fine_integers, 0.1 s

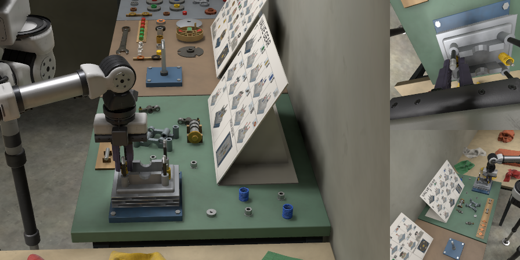R 481 -241 90, 0 0 -100, 100 1 0, 15. Base. Camera 626 -1435 890, 1 86 -51, 100 -2 -1
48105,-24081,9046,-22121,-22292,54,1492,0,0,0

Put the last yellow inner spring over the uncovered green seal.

48105,-24087,8676,-22118,-22318,52,0,-7,-10,0
